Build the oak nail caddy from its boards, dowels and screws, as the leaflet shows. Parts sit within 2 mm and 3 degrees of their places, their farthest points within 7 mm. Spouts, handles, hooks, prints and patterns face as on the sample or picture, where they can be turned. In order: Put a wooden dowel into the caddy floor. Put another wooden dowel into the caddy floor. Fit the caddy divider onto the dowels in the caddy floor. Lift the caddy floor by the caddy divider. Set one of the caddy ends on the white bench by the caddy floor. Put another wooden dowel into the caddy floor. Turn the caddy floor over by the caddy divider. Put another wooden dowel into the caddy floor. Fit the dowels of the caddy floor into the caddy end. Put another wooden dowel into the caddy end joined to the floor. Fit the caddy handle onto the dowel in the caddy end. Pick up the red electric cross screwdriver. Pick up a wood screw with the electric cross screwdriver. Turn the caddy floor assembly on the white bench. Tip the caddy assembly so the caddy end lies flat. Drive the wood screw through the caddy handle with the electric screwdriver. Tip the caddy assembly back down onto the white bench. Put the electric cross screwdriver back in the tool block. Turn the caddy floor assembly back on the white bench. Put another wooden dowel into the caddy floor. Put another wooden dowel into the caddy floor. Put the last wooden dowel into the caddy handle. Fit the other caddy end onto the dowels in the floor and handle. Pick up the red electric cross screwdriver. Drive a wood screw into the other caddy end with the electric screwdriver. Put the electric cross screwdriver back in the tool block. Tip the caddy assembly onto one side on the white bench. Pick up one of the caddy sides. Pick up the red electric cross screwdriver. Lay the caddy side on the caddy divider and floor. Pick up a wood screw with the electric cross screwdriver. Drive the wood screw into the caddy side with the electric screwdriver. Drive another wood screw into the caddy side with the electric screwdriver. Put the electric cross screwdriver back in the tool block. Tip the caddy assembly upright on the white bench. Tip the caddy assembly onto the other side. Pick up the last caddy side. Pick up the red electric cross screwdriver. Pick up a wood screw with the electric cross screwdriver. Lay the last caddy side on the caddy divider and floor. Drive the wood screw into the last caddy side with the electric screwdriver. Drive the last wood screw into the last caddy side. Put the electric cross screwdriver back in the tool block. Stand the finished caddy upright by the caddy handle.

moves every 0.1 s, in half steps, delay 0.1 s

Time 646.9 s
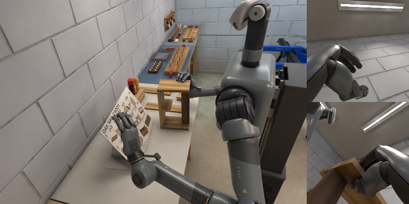C535 R530650510449497414510400498009t516534623i525560625m506559624r486558621e625665513 L459628403446491584488599502041t517482623i526424625m506424624r485423621e558656323

R490488452517500497500
R488488445518498496500
R487490438523500495500
R486492428527500493500
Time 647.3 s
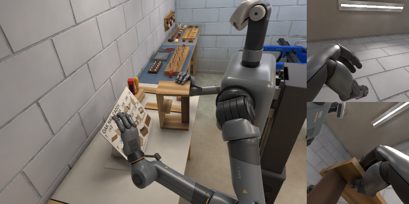C535 R528648499449510414507401484009t516534623i525560625m506559624r486558621e628663514 L459628403446491584488599502041t517482623i526424625m506424624r485423621e558656323

R484496421530500493500
R484500418530500493500e503494506
R484506418530500493500
R484512418530500493500
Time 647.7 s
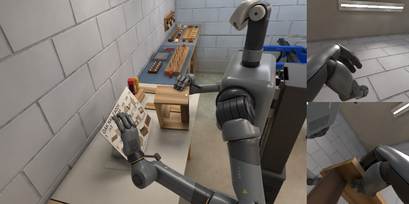C535 R524648481450531419502407463009t516534623i525560625m506559624r486558621e629661516 L459628402446491584488599503041t517482623i526424625m506424624r485423621e558656323

R485518418531498495500
R486522419533498494500
R487528423531500492500
R487534426530500493500e470494521 L501500501
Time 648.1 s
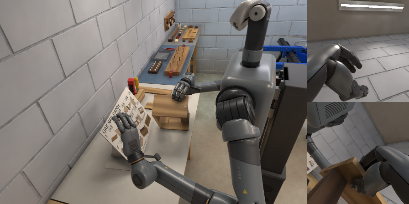C535 R521651465452550428499417444009t516535623i525561625m506560624r486559621e626660520 L459628402446491583488599503041t517482623i526424625m506424624r485423621e558656323

R487540429533500494500e459494523
R483546433534500492500t510547470i498470485
R478552440534500492500
R474560450534502492500
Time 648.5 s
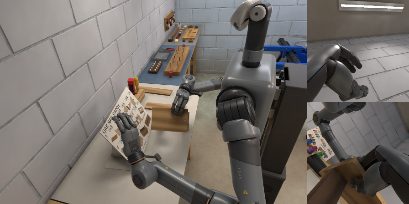C535 R518661447455570445495436423009t517535623i525561625m506560624r486559621e613657528 L460628402446491583488599503041t517482623i526424625m506424624r485423621e558657323

R473564454534502492500
R475566457535500494500
R478568463535500494500
R479570467533502493500
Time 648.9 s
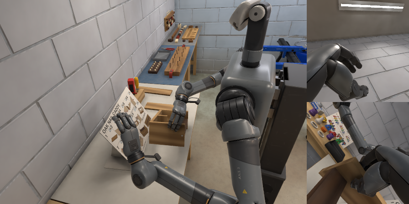C535 R513674438458583463493456410009t517535623i525561625m506560624r486559621e599654531 L459628403446491583488599502041t517482623i526424625m506424624r485423621e558657323

R482566473530502493500
R485558481526500495500
R487546487520500495500
R492536491516500496500
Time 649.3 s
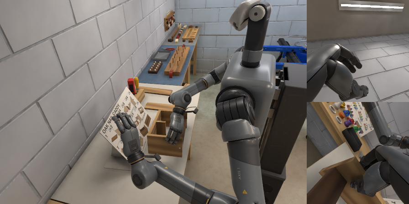C535 R508691432462591485491481402009t517535623i525561625m506560624r486559621e583655527 L459628402446491583488599503041t517482623i526424625m506424624r485423621e558657323

R494530494511500497500
R496530496510502499500
R496526496510502499500
R494524497509500497500
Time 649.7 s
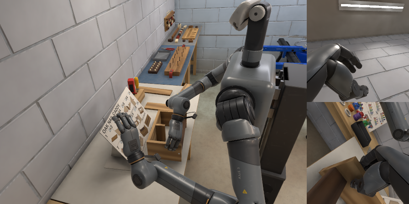C535 R507698430464593494490490401009t517535623i525561625m506560624r486559621e579656524 L459628402446491584488599502041t517482623i526424625m506424624r485423621e558656323

R496518496507500499500
R497508500504500499500
R499510501
R499510501501500499500
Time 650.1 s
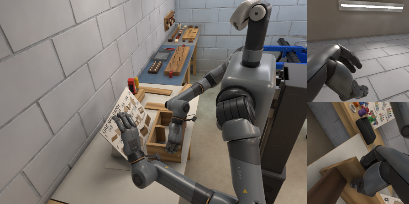C535 R507700430465594498490495401009t517535623i525561625m506560624r486558621e577656523 L460628403446491584488599502041t517482623i526424625m506424624r485423621e558656323

hold
hold
Rt504526489i499484494m500492497r500495498
R501510501t500501500i500499500m500499500r500499500
R503508503500500500500t500499500i500501500m500501500r500501500
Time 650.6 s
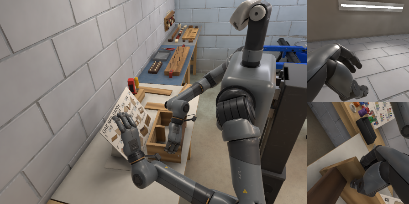C535 R507700430465594499490495401010t517534623i525561625m506560624r486558621e576656523 L459628403446491584488599502041t517482623i526424625m506424624r485423621e558656323

R503506503t500499500i500502500m500502500r500502500
Rt500499499i500502499m500502499r500503500
R503500503t500498500i500502500m500503500r500503500
R503494503t500491500i501508500m500509500r499509500
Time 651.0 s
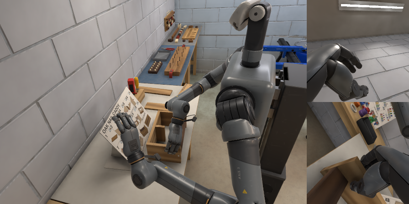C535 R507701430465594499490495401016t517531623i525565625m506563624r486561621e577656523 L459628403446491584488599502041t517482623i526424625m506424624r485423621e558657323

R504486501t500487500i501514499m500515500r499511500
R508476500t500484500i502517499m500517500r499515500
R513464502t500483500i502516500m500517500r498517500
R515452510t500482500i501515500m500516500r498519500
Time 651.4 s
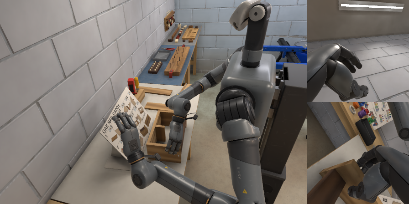C535 R509697430465594499490495401045t517518623i527580624m506579625r485575621e577656524 L459628403446491584488599502041t517482623i526424625m506424624r485423621e558656323

R515446524499502499500t500482500i501515500m500517500r498519500
R511446545499502496500t500482500i501513501m500517500r498518500
R503448564499502493500t500488500i501510500m500510500
R497454578499504490500
